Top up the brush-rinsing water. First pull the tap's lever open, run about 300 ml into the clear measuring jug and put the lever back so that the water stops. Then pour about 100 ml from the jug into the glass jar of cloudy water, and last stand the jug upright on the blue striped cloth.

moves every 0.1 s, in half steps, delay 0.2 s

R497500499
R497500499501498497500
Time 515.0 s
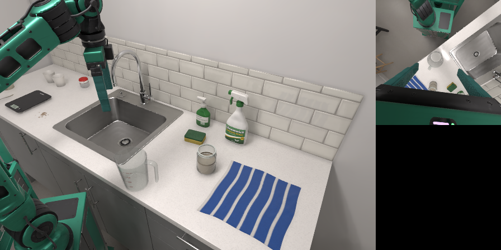C537 R435599418500600500480500598128e362569355

R497502499502494496493
R500504496502488492500
R506508494504480486486
R508510493506476483500
R509514492510472481493
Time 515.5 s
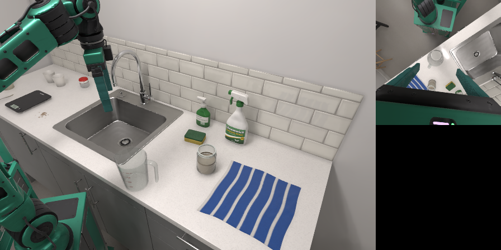C537 R436600418508600502470500595114e360569353

R511518491510470481500
R510520490512468481492
R512522489513468483500
R511522487515468482491
R513526486515468482500e461504520
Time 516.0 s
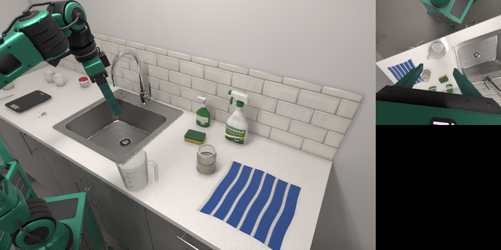C537 R440605416520597514447498585099e348571349

R515528482515468482491
R518532478516470484500
R520538475517470486488
R522546469517470486500
R525554463518470487487
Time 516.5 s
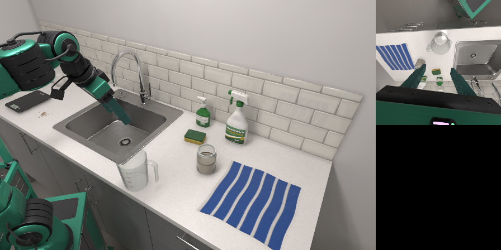C537 R444613411527590534425497566069e335573351

R528562456518470487500
R533572449517472490488
R535578444516474491500
R536580443515476494489
R535580448515476494500
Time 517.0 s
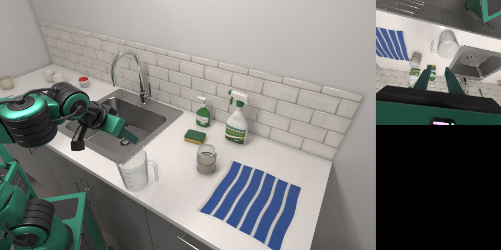C537 R454633398523579556409497542033e338572353

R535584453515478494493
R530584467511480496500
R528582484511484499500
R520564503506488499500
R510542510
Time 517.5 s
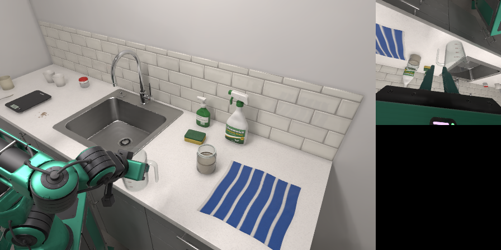C537 R462654390515571569403496525026e364569357

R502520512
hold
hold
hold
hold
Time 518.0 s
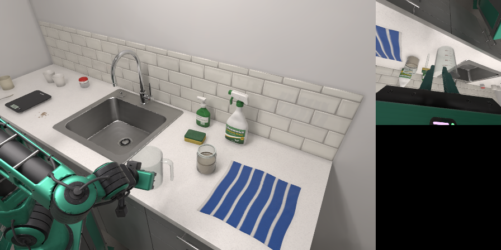C537 R464658392514571569403496523026e369569357

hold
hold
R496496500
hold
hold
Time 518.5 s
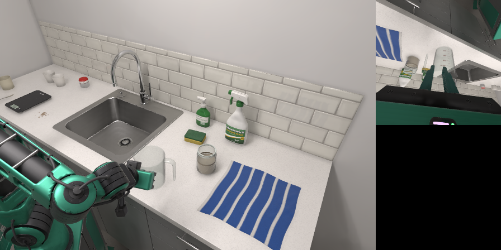C537 R463658392514571569403496524026e369569357

hold
R508500502
R523502508
R547508517
R560514526
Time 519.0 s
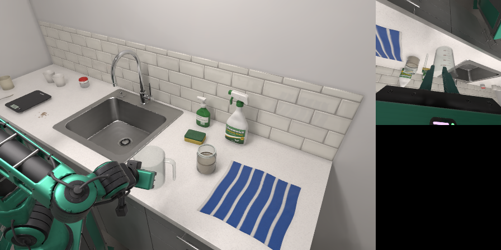C537 R466659392514571569403496524026e371569358

R567524533502498499500
R561528539
R546538545
R526544550
R514548549
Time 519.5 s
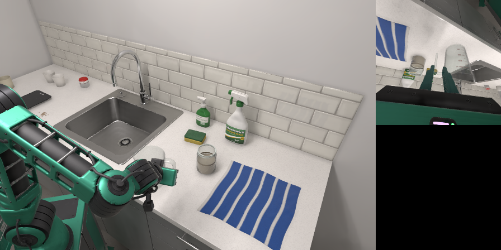C537 R482667403513571570403496522026e389572362

R509548548
R505544545
R504540539
R503528530
R501520522
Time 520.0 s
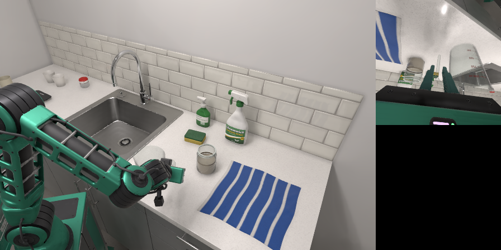C537 R485678414513570570403496523026e395573366

hold
R499502503
hold
R499498498500500500474
hold
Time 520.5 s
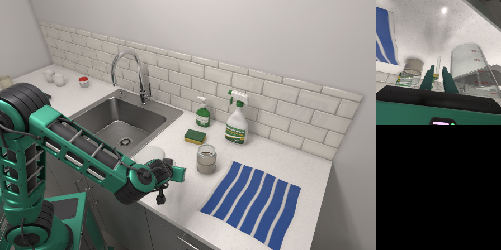C537 R485681416514570570403496523026e397574367

hold
hold
hold
hold
hold
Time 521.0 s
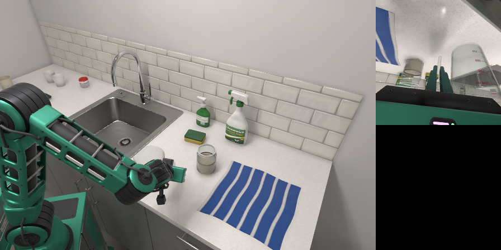C537 R485681416513570570403496523009e397574367

hold
R497484499
R497468499
R496444500
R496430500
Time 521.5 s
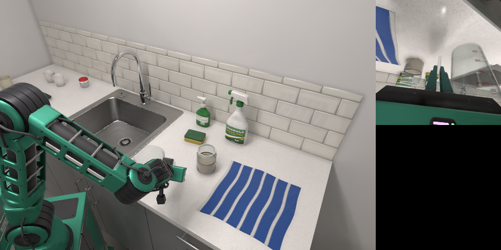C537 R485677416514570570403497523009e395573366

R497434499
R498456501
R498478501
hold
hold
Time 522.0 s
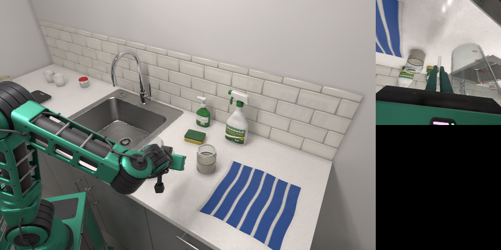C537 R485665416514571569403497523009e389572365

hold
hold
R492498509
R484500525
R471500551
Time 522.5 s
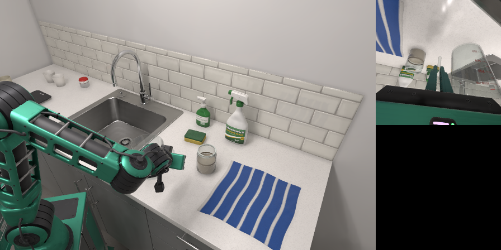C537 R484666418514570570403497523009e389572365

R461502570
R451502588
R448506594
R443504599
R445506598
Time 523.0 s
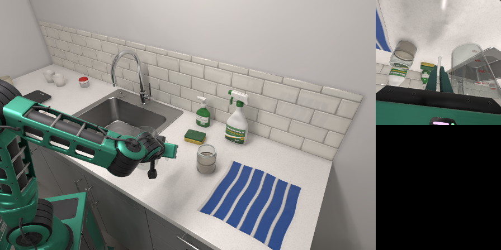C537 R475667436514570570403497523009e380570366

R445506598
R443508599
R442508597
R442510597
R444514596
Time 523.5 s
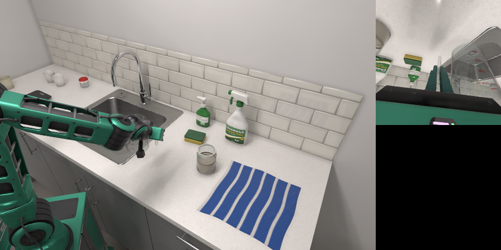C537 R460670464514571570403497523009e375569367

R442518597
R443524599501500502500
R448526599
R451532597
R453536596500500500500
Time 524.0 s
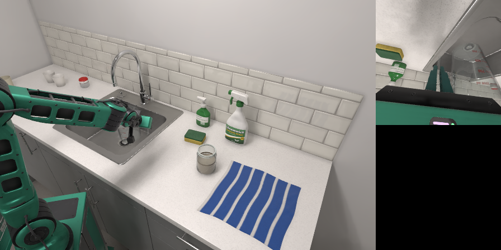C537 R447676489514571570403496523009e377570374

R453542596e544522586
R456544594
R456550596
R459550594
R460554592
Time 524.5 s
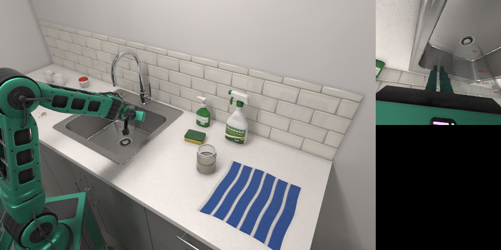C537 R437687511514571569403497523009e383574391

R461556589
R465564580
R472570564
R482580542
R489584522
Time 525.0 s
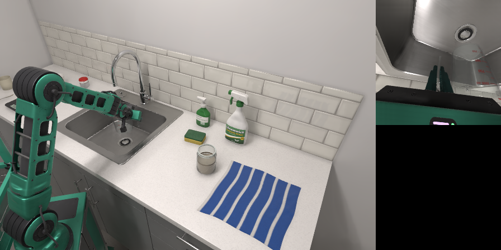C537 R428703532514571569403497523009e388583411

R497580506
R498568501
R499546498
R499532498500500500517
R499514498
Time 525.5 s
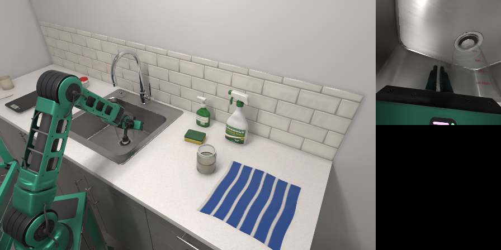C537 R427722535514570570403497523009e394591423

R497504499
hold
hold
hold
R497490490
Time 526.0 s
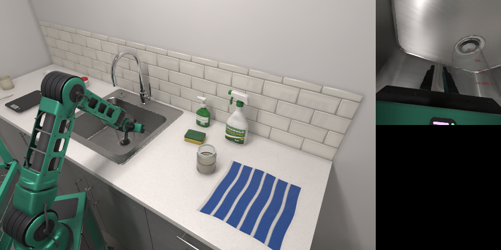C537 R427723535514570570403496523026e394592424

R494480481
R490460462
R488444450
R489426444
R494418457498498501503
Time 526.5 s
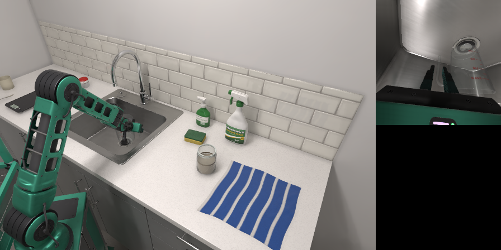C537 R426716528514570570403496523026e391586416

R508412493498496501500
R522410531497494502504
R529410555497492502500
R532410560497490502506
R533412562498490501500
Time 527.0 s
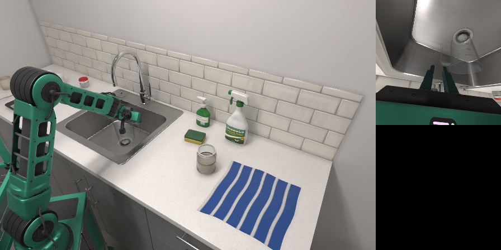C537 R429694529511572569402496519030e388579404

R534412564498490501500
R531414563498492501500
R530414561498492501503
R531412563498492501500
R531422563498492501500
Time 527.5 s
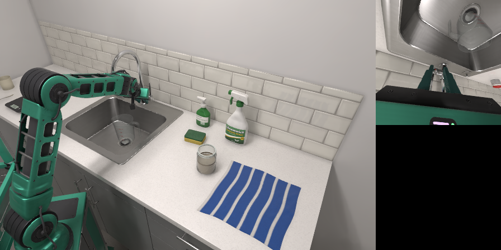C537 R439670546504574567401495511035e393583409

R525450569498492501500
R515488567500494500500
R508520562
R500534548
R496534534
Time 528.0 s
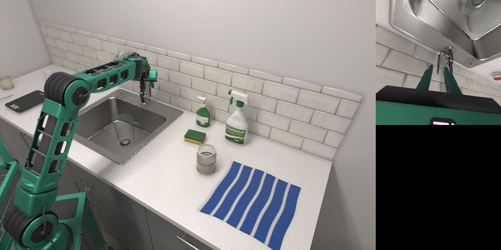C537 R444664562500575566400494506035e401592421

R497526523
R499510510
R498504504
hold
hold
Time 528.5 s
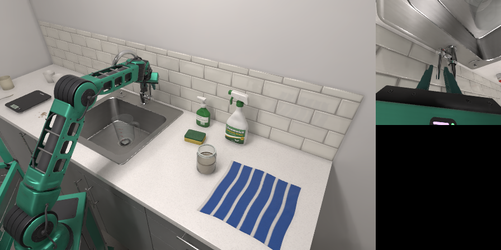C537 R444669566500574567400495506035e402596426

R497500499500500500465
hold
hold
hold
hold
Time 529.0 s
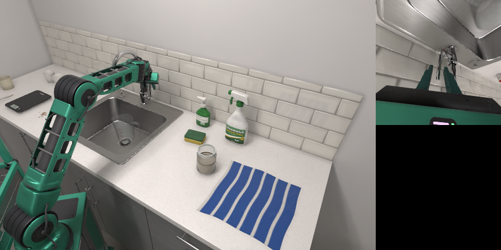C537 R444669566500574567400494506011e402596426

R497498499
hold
R495496496504500495500
R493496495509500492500e496498498
R490496490520500486500
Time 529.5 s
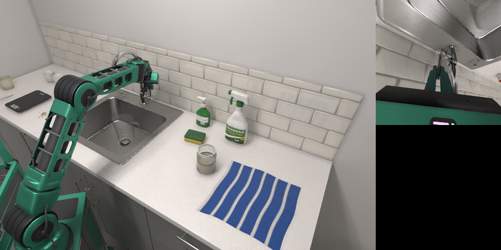C537 R444669566500574567400495506011e402596426

R487496485525500483500
R485498481529500479500
R485500481529500479500
R485500481527500478500
R485502481525500479500
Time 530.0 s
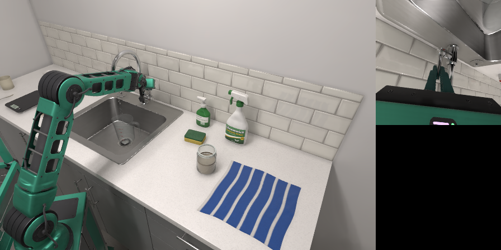C537 R442668563511552584401509507011e394588418

R485504481525500479500
R485504481523500480500
R487504485518500483500
R491504489509500488500
R493502492502502492500
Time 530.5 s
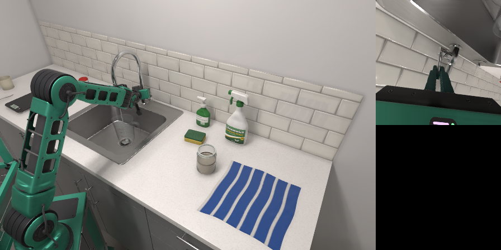C537 R439669559517531594403521510011e393586416

hold
hold
hold
hold
hold
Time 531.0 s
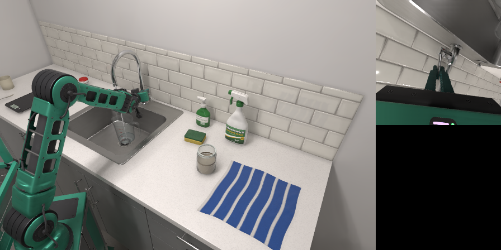C537 R439670559517528595403523511011e393587416

hold
hold
hold
hold
hold
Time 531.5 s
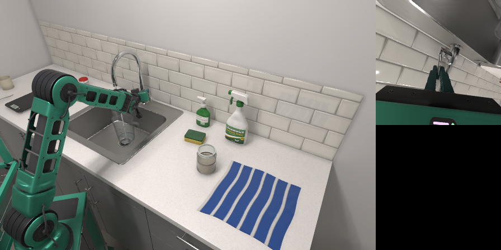C537 R439670559517528595403523511011e393587416

hold
hold
hold
hold
hold
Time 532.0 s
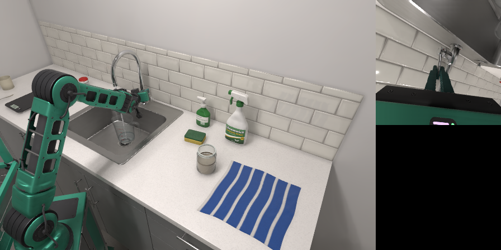C537 R439670559517528595403523511011e393587416

hold
hold
hold
hold
hold
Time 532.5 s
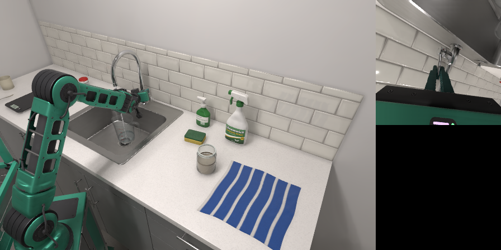C537 R439670559517528595403523511011e393587416

hold
hold
hold
hold
hold
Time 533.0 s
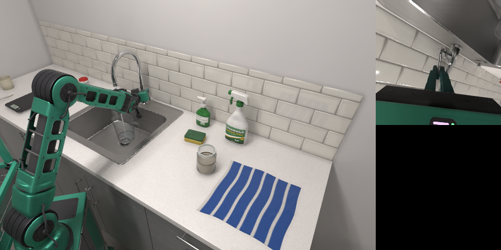C537 R439670559517528595403523511011e393587416

hold
hold
hold
hold
hold
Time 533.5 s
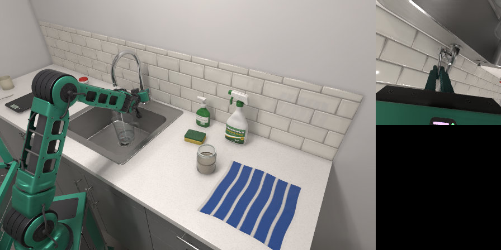C537 R439670559517528594403523511011e393587416

hold
hold
hold
hold
hold
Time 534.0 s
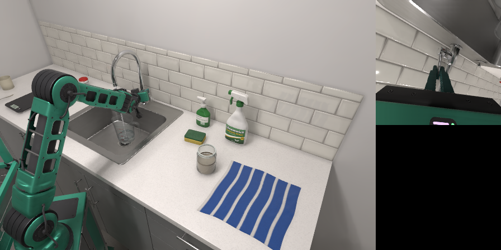C537 R439670559517528594403523511011e393587416

hold
R497498499493502499500
R498498501488500502500
R502496508480500509500
R505494513474502515500
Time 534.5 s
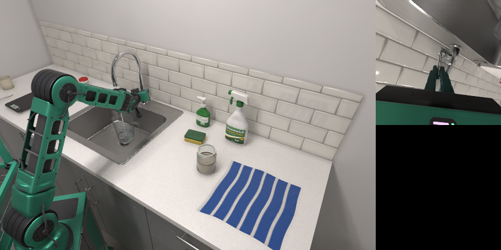C537 R439670559516532593403522510011e393586416

R506494515470502517500
R506494515470502517500
R507496517471500518500
R507496517473500517500
R508498518473500517500
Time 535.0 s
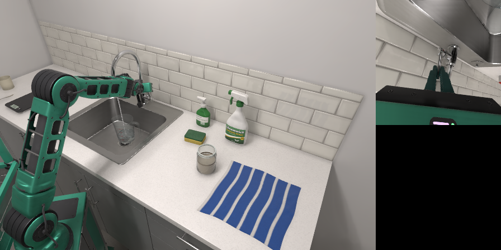C537 R441669562510555583401509506011e394587417

R508498518474500519500
R508500518476500518500
R508500518478502517500
R506500515485502513500
R504500511492500509500
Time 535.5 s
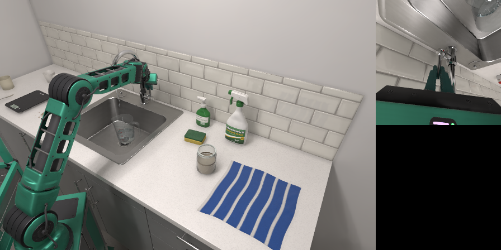C537 R444669566500576565400495506011e401596427

hold
R503498510498502508500
hold
hold
R503498510501502506525
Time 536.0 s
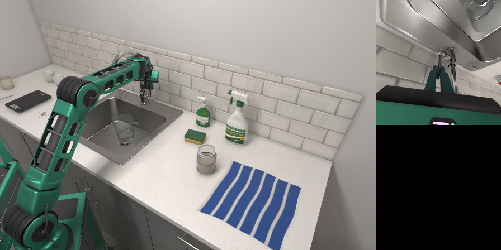C537 R444669566499579561400494506011e402599429

hold
hold
hold
hold
hold
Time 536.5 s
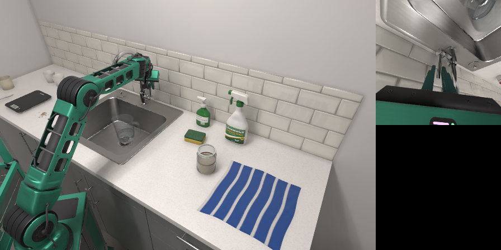C537 R445669567498579561401492507036e403600430

R495498498
R491490489508500498500
R490478474514500492500
R489458451512500493500
R490458437505500497497
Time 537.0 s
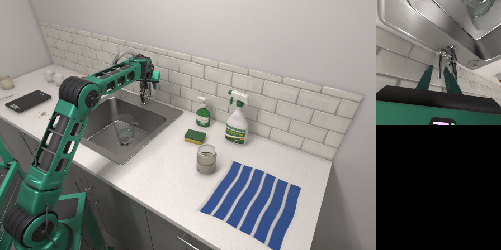C537 R444667565499576565400493507036e402596426

R483486425502504499500
R471530420502506499496
R463560422502508499500
R464574424502508499500
R461580430501508497500
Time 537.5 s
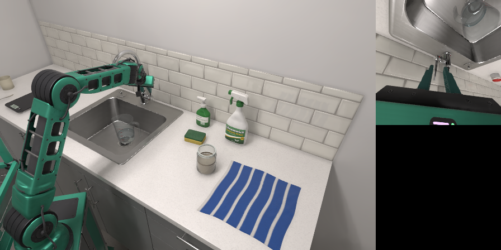C537 R439668547503573568401495510032e393583410

R462578429501508497496
R460580429502508499500
R461580428502508499500
R461580430502508499500
R466580439502506499500e504508516
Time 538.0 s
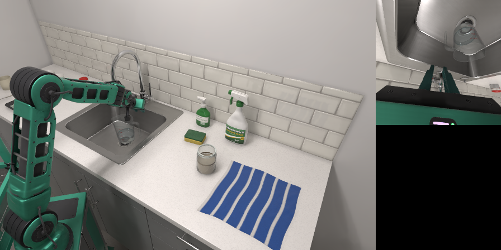C537 R429691527509571570402496518028e387579402

R474582462500506500500
R482578492499504498497
R493560511
R498536517
R500512512
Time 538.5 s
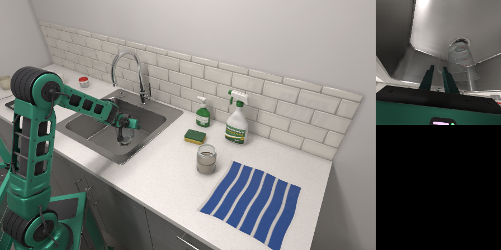C537 R425709522513571570402497521025e387581408

hold
hold
hold
hold
R498506508
